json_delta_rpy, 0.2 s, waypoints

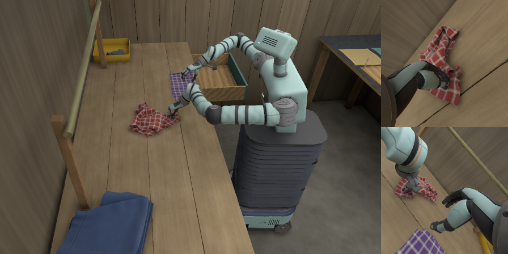R 515 -236 960, 31 13 -94, 87 36 34, 50, tips 13 8 105, 17 71 105, 3 71 105. L 592 -67 813, 1 0 -100, -98 -22 -1, 0, tips 14 -47 102, 18 -55 105, 4 -42 104. Base. Camera 541 1262 1893, -3 -75 -66, -100 0 4

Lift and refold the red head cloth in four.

{"right": {"position": {"x": 1.1, "y": -0.1, "z": -0.8}, "rotation": {"roll": 0.0, "pitch": 0.1, "yaw": 0.0}, "thumb": {"thumb_x": -0.6, "thumb_y": -0.1, "thumb_z": -0.2}, "index": {"index_x": -0.1, "index_y": 0.5, "index_z": 0.2}, "middle": {"middle_x": 0.0, "middle_y": 0.1, "middle_z": 0.2}}, "left": {"position": {"x": -0.6, "y": -0.1, "z": -6.0}, "rotation": {"roll": 0.1, "pitch": 0.7, "yaw": -0.1}, "thumb": {"thumb_x": -1.1, "thumb_y": 6.2, "thumb_z": 2.1}, "index": {"index_x": -0.9, "index_y": 2.8, "index_z": 0.8}, "middle": {"middle_x": 0.0, "middle_y": 3.0, "middle_z": 1.0}}, "base": {"forward": 0.2, "left": 0.1, "turn_left": 0.0}}
